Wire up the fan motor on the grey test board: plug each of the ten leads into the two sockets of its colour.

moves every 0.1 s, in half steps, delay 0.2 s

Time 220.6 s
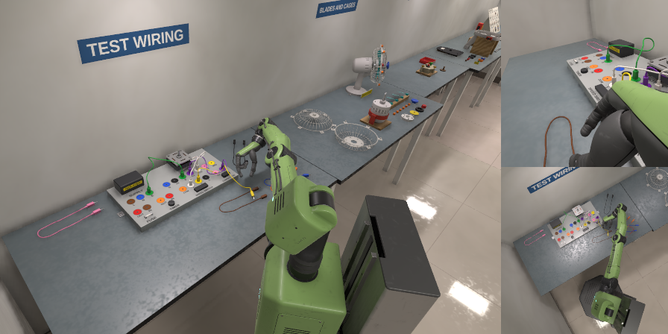C538 R511718522510576435401500485015t515526624i515568625m506544574r490540566e539674490

R502500500500500502500
R507498504501502513500
R513498507505502522500
R513514507516488520500
R511528505525474514500
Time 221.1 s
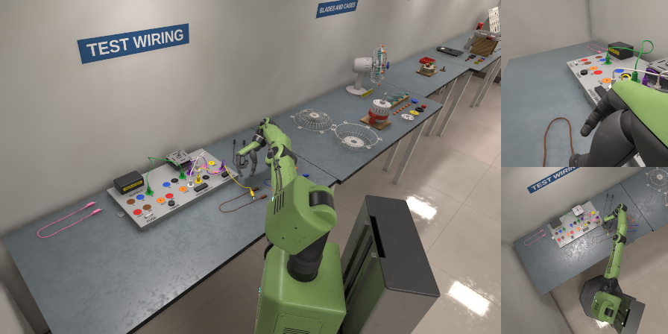C538 R511717523506576435401496486015t515526624i515568625m506544574r490540566e540674490

R509522513529478507500
R509512523524490502500
R501510511510500492500
R489510493495504486500
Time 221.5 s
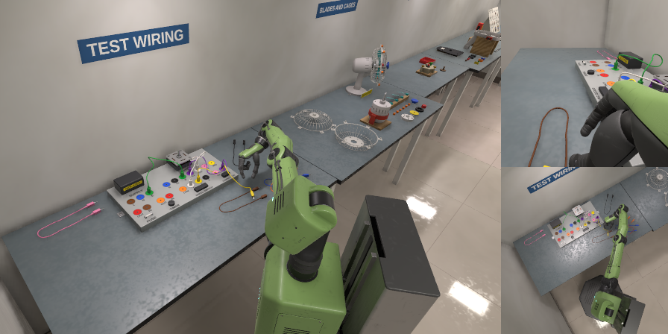C538 R514722526504586449405488472015t515526624i515568625m506544574r490540566e541675490

R488506491492502490500
hold
hold
hold
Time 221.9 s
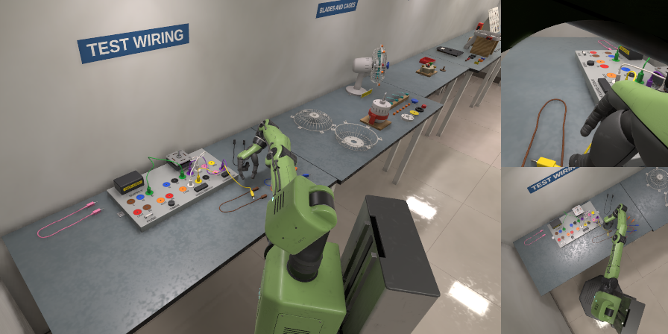C538 R513724526509586450404494472015t515526624i515568625m506544574r490540566e539675490

R507510489493500496500
R512522476486498490500
R518534467483496487500
R519540464483496487500
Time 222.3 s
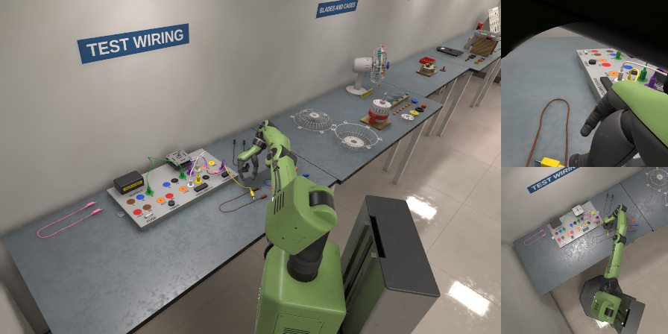C538 R514725524511584447404496472015t515526624i515568625m506544574r490540566e539675490

R516542469486498490500
R511538480
R507530489
R504520493
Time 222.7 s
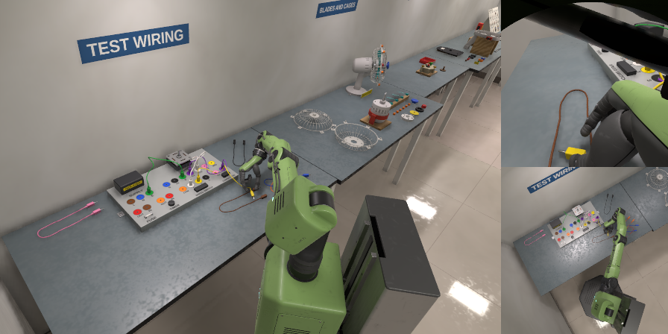C538 R518734517519576438405500470015t515526624i515568625m506544574r490540566e541677490

R501510496
hold
hold
Rt499504500i500496500
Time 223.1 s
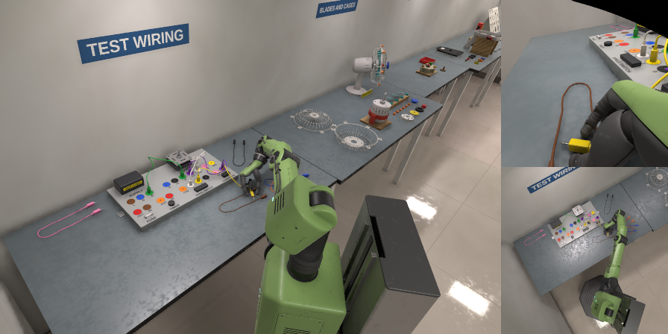C538 R519737516519576438405500470015t516526624i515568625m506544574r490540566e543678490

Rt499505500
Ri500495500
Rt499506500i500495500
Rt499506500i500495500
Rt499506499i500495500
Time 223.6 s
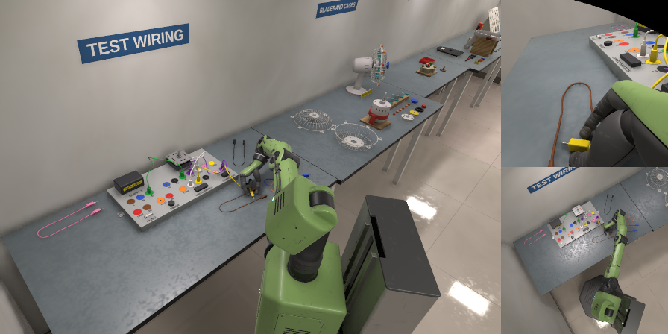C538 R519737516519576438405500470010t516528625i515564625m506544574r490540566e543678490

Rt499507499i501495500
Rt499507499i501495500
Rt499502499i500498499
Rt500513496i502487496m500500498r500500498
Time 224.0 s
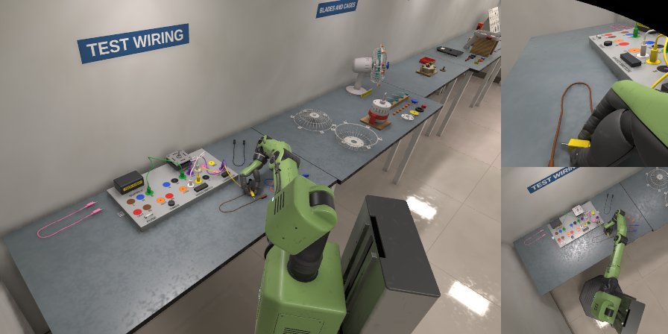C538 R519737516519576438405500470003t516533625i516559626m506544574r490540566e543678490

Rt501523491i504477490m500500497r500500497
Ri504478491m500500497
Rt501519493i503483493m500500497r500500497
Rt500514495i502487495m500500497r500500497
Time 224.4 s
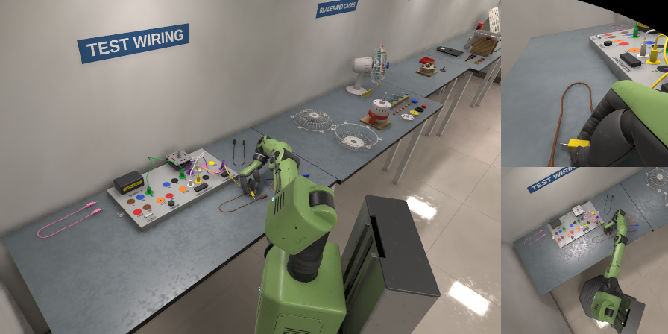C538 R519737516519576438405500470001t516534625i516556625m506544573r490540565e543678490

Rm500500497
Rm500500497r500500497
Rm500500497
Rt500515496m500500497r500501497
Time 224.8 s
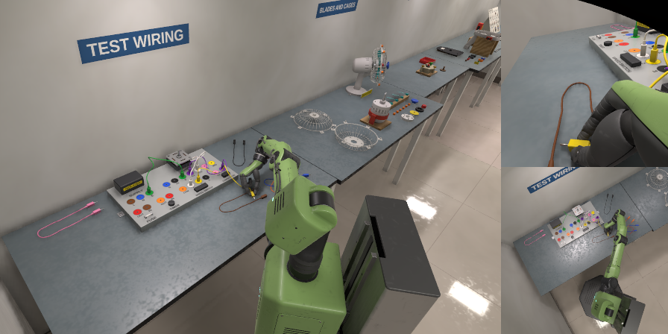C538 R519737516519576438405500470001t516535624i516556625m506544569r490540561e543678490

hold
Rm500500497r500501498
Rt501517494i503484494r500501498
Rt501520493i504481493m500501498
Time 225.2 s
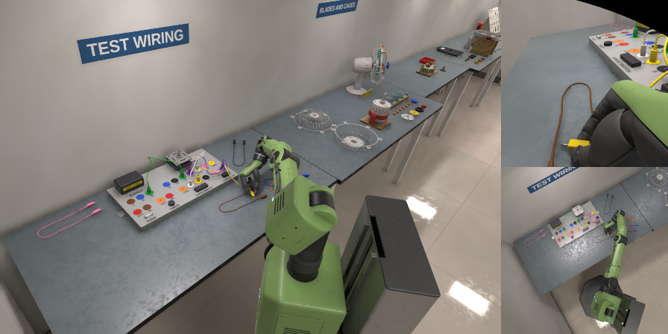C538 R519737516519576438405500470001t516535625i516556625m506544566r490541558e543678490

Rt501518494i503483494m500501498r500501499
Rt500514496i500487495r500501499
Rt501517494i496484493
Rt502520493i500481492
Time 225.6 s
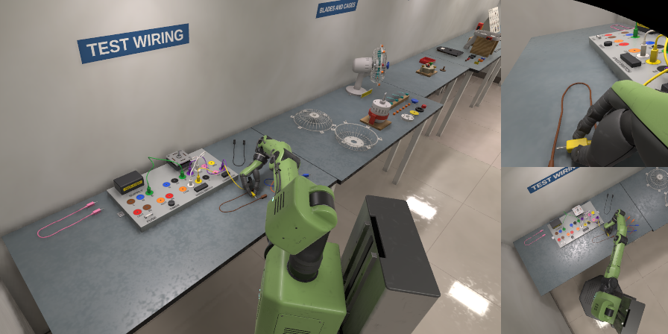C538 R519737516519576438405500470000t516535625i521556626m506545563r490542556e543678490

Rt503522491i503479490
Rt503525490i505476489
Rt501513496i502488496
Rt499500500i500501500
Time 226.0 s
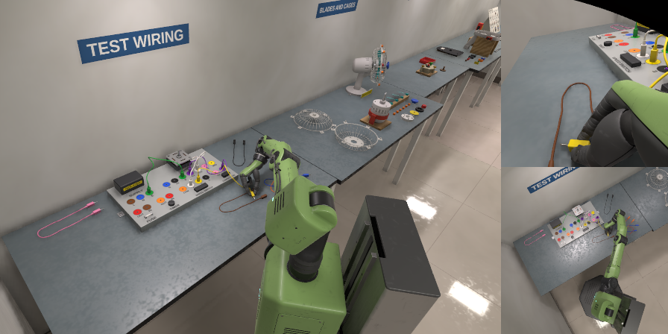C538 R519737516519576438405500470001t516535625i516556626m506545562r490543555e543678490

Rt500498500i500502500
Rt500497500i500502500
Rt500496500i500503500
Ri499503500
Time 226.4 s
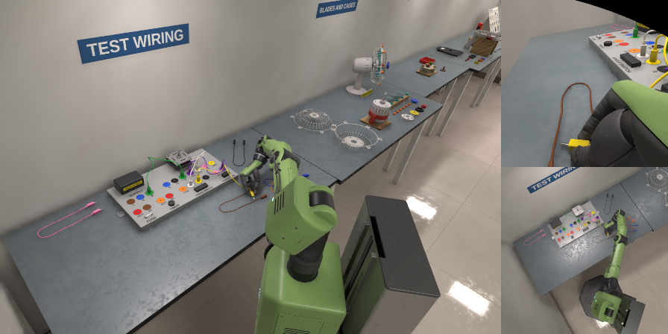C538 R519737516519576438405500470003t516534625i516559626m506545562r490543555e543678490

Rt499496500i499503500
Ri499503500
Rt499497500
Ri499503500
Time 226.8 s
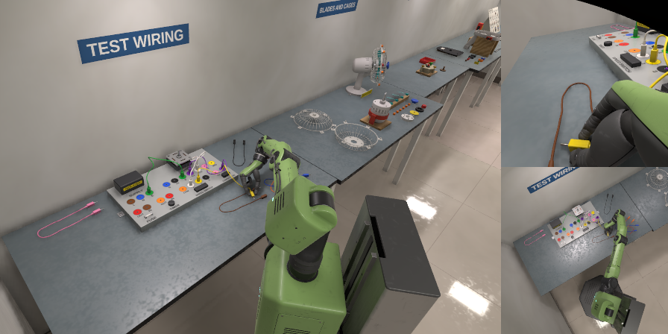C538 R519737516519576438405500470007t516530625i516560626m506545562r490543555e543678490

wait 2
Rt499503499i500498499m500498512r500497511
Rt499508498i501493498m500498510r500497509
Rt500512497i502489497m500500504r500499504
Rt500514496i502487496m500500497r500500497
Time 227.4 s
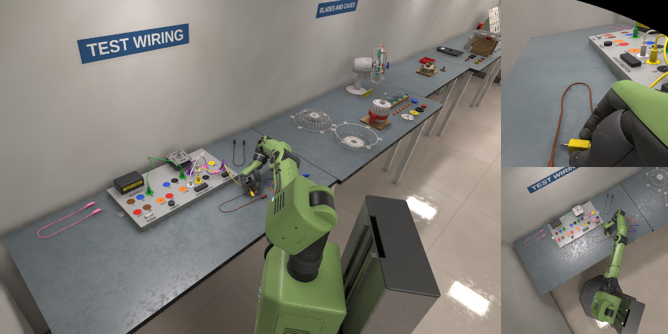C538 R519737516519576438405500470007t516530624i515561625m507543568r490541561e543678490

Rt500509497i501492497r500500497
Rt500508498i501493498m500500497r500501497
R500500498t500506499i501495499m500500497r500501497
Rt500505499i500496499m500500497
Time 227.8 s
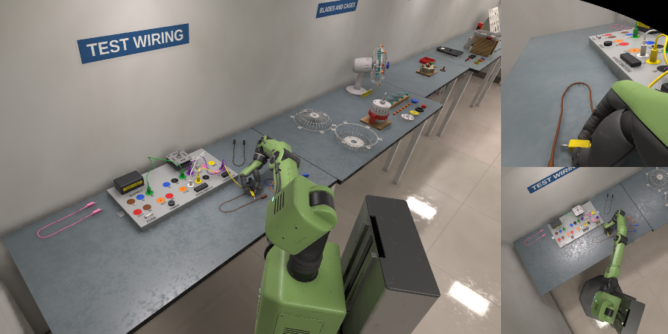C538 R519737516519576438405500470001t516535623i516557624m507543568r490540561e543678490

Rt500503499i500497499m500501498r500501498
Rt500502499i500497499
Rm500501501r500501501
Rt500508498i501492497r500500501
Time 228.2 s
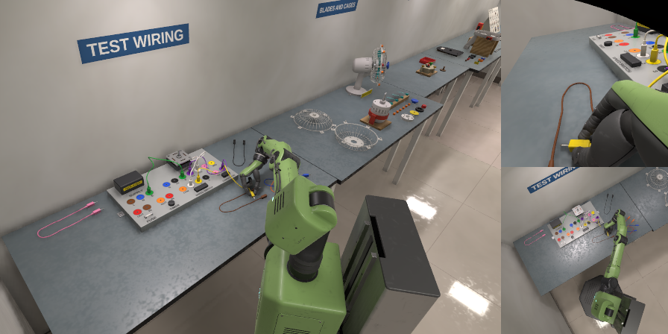C538 R519737516519576438405500470001t515535624i516558625m507544565r490542557e543678490

Rt501514496i502486495
Rt501515495m500500499r500500499
Rt502516494i503485494m500500498r500501498
Rt501517494i503484494
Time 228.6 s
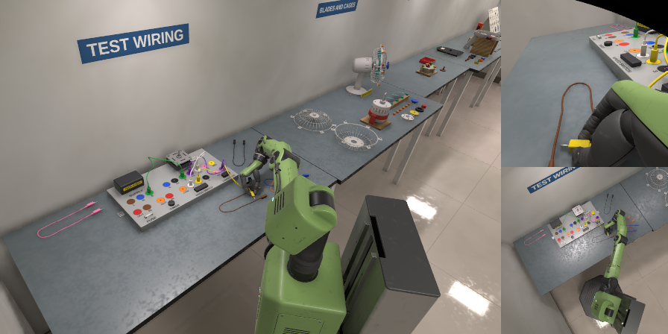C538 R519737516519576438405500470001t515535624i516557624m507545566r490542558e543678490

Rm500500498
Rr500500499
hold
hold
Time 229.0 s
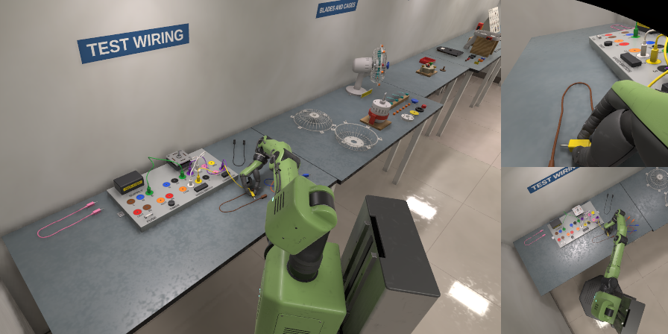C538 R519737516519576438405500470000t515536623i517557625m507545563r490543556e543678490

R500476502494502499500
R495450505490506498500
R479432519499510504500
R461424534509510513500t502513496i501487495m500501500
R448420536518504527500t502510497i501490496
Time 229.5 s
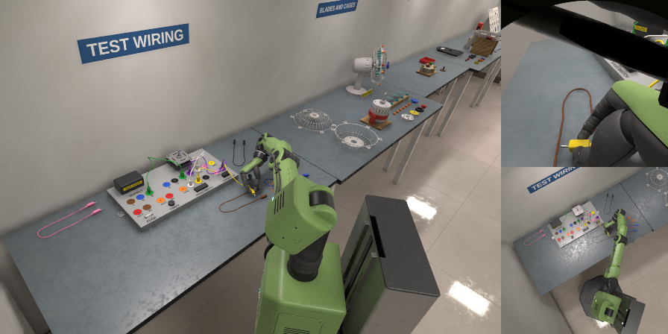C538 R518732516519574435404500472000t515536623i517557625m507545563r490543556e542677490

R443422531525494539500t502513496i502487495
R447434524528488544500t503516494i503485494
R452448521530484545500t502519493i503483493
R455458524535486544500t503521491i504480491
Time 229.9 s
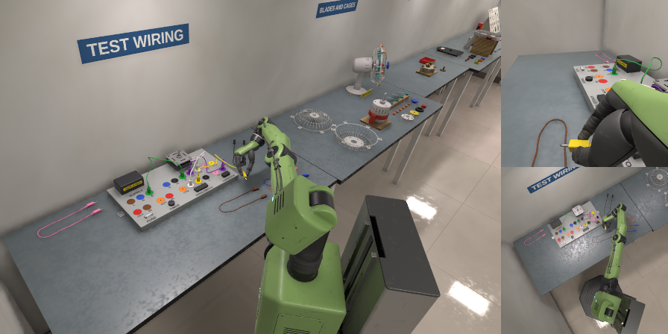C538 R507715524502584445405485474001t515535624i516557625m507545563r490543556e538673490

R455464530539490543500t502518493i503483492
R458472537544492540500t503521492i504480491
R460478544547496536500t503523491i505478490
R463480551548500532500t502521491i503480491
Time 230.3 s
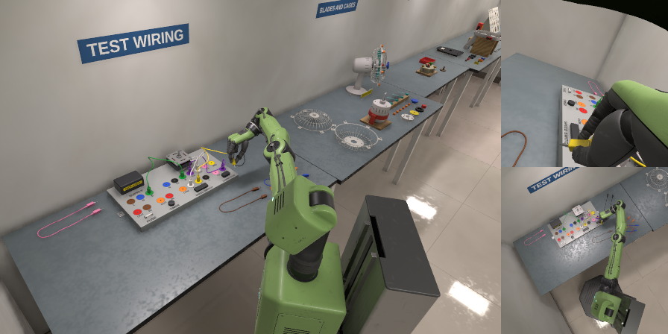C538 R496706531477592468417464457000t516536623i516557625m507545563r490543556e537668490

R462484552551500529500t501513495i502487495
R458494553553500526500t501510497i501491497
R454506552554498522500i498490496
R453530548556498516500t503511497i501489496
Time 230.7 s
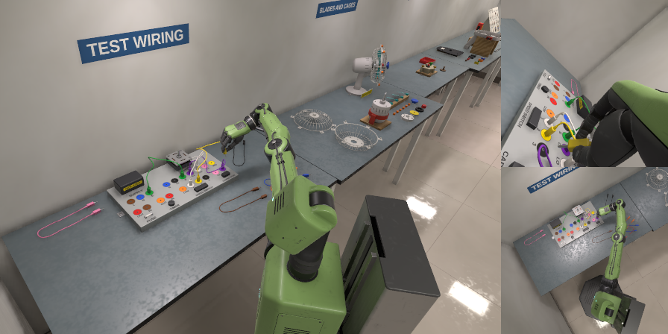C538 R487701543454589501427463442000t515536623i520557625m507545563r490543556e537666490

R454554542553498511500t503515495i502486495
R467572527542498506500t503517494i502484494
R482578514528498503500t503520492i503481492
R495566505516500502500t504522491i504479490
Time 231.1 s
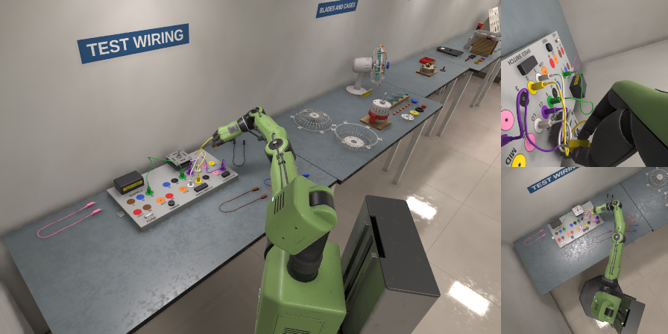C538 R476707554443575534432481429001t515535624i516557625m507545563r490543556e538667490

R500546500508502502500t504525490i505477489
R500524500t504521492i504480491
Rt502514495i502488495
Rt502510497i502491497
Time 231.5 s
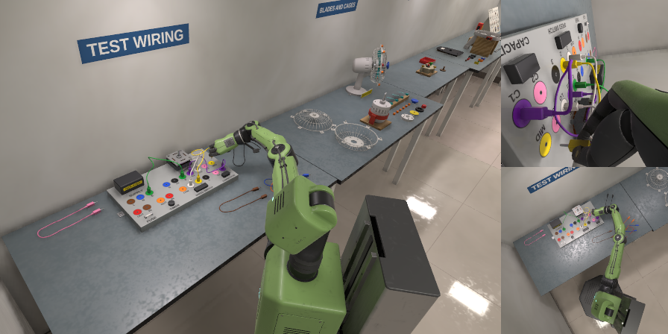C538 R474721557442568544433490426000t516535624i516556625m507545563r490543556e541673490

R500498498
hold
R500500500
R500506500
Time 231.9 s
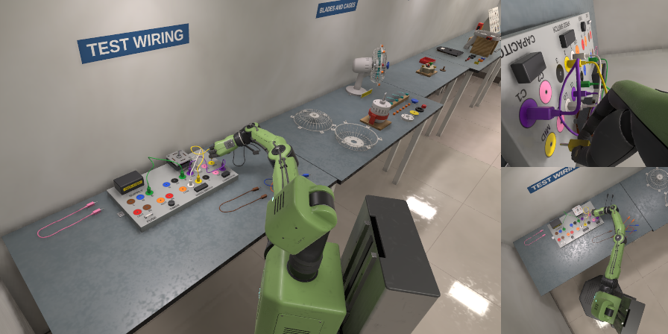C538 R474722557442568544433491427001t516535624i517557625m507546563r490543556e541673490

R500514500500502500500
R500514500
R500510500500502500500
R498508500500502500500
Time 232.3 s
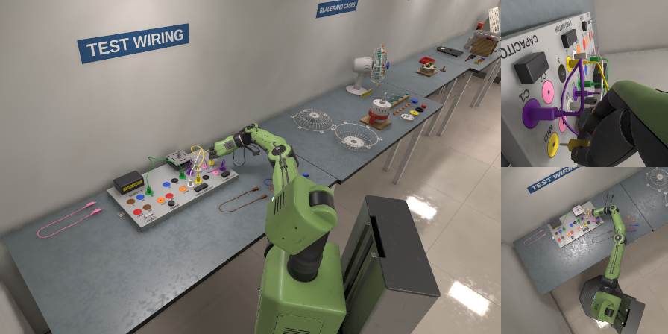C538 R474723557442568545432491427001t516535624i517557625m507546563r490543556e541674490

R498508500
R500506500
R500506500500502500500
R500506500
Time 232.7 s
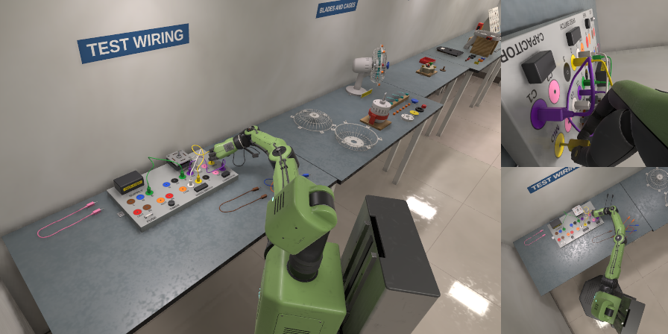C538 R473725557443568546431491428001t516535624i517557625m507546563r490543556e542675490

R500506500
R500506500t502513495i502487495
Rt502516494i502485494
Rt503518493i503482492
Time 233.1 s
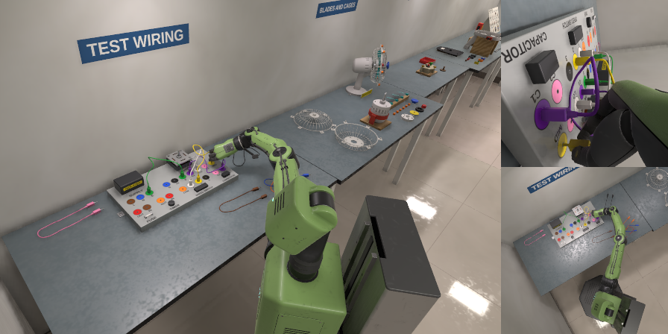C538 R473726557443568546431491429001t516535624i517557625m507546563r490543556e542675490

Rt503520492i503479491
Rt504524490i504476488
R501506502500502500500i502476488
R501510502
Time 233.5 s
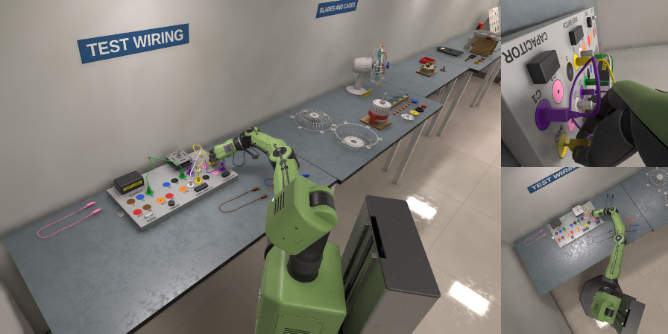C538 R473726557443568546431491429000t516536623i519557625m507546563r490543556e542675490

R500512500500502500500i504477489
R502514500500504500500
R501516502
R501518502
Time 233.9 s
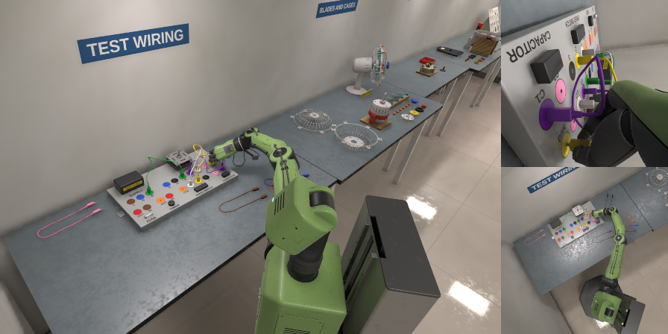C538 R473727557443568547430491429000t515536623i517557625m507546563r490543556e542676490

R501520502498504500500
R503518505
R505516505t507523490i503476488
R506512501
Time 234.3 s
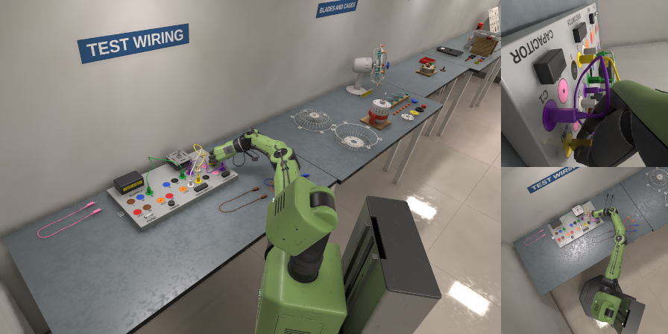C538 R473728557444568548429490431000t514537623i518557625m507546563r490543556e543677490

R504512501500500500500
R502510500
hold
R502510500
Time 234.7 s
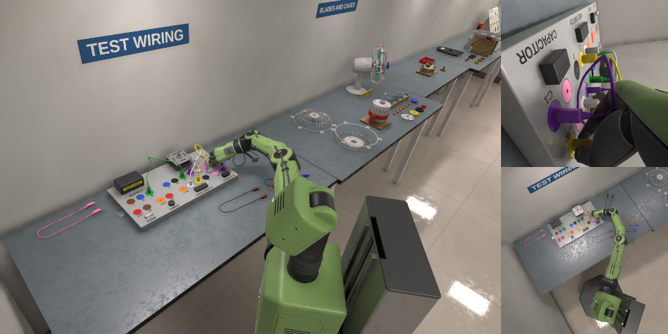C538 R474729557444568548429490431000t513537623i516558625m507546563r490543556e543677490

hold
Rt509522490i505476489
hold
R504512501
R504514501
R504516501
R504518501
hold
Rt511522491
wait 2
R502508500498500500500t506512496i502487495
R500502500498498500500t499500500i500499500
R500502502t500499500i500502500
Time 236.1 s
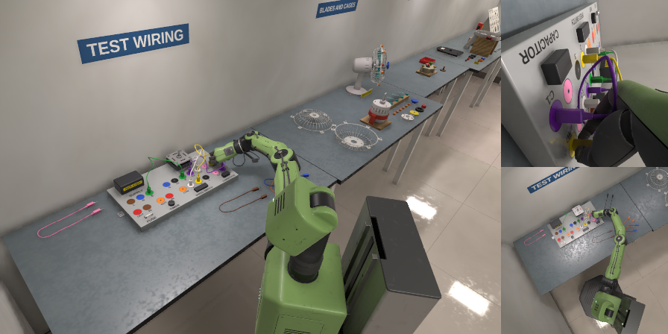C538 R474729557444567548429490431000t513537623i516558625m507546563r490543556e543678490

Rt500498500i500503500
R500500500t501496500i500503500
R500496498500498500500t501493500i500506500m500500502r500499502
R510484492496492501500t501493501i499506500m500498507r500498506
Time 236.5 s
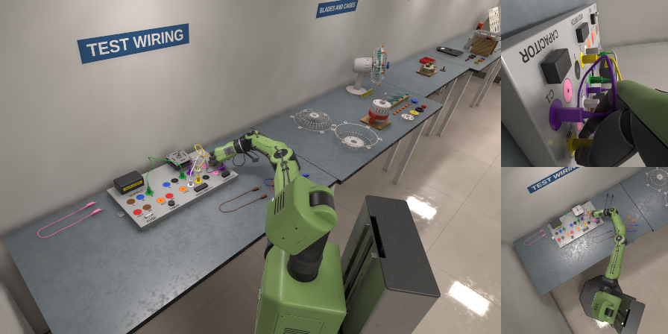C538 R474729557444567548429490430003t512535623i516561625m507546563r490543556e543677490

R522468485489486501500t501495501i499504500m500499505r500497507
R532442479487480501500t501497501m499498505r500498506
R533424475487476503500m499499504r500500505
R524430479491482504500t501499500
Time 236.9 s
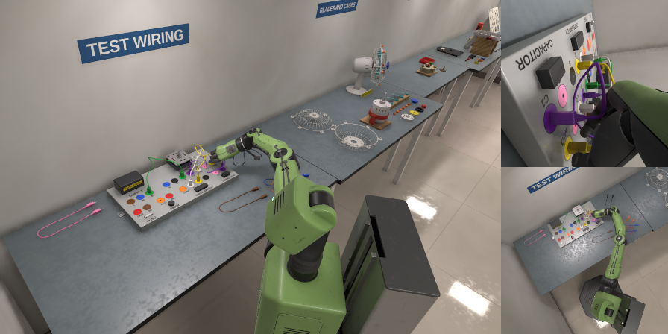C538 R476726555441569542433487427012t514528624i515567625m507544568r490541561e543677490

R513448489497490503500
R505466495499494504500m500500502r500500501
R502476499
R500478502489506501500m500501502
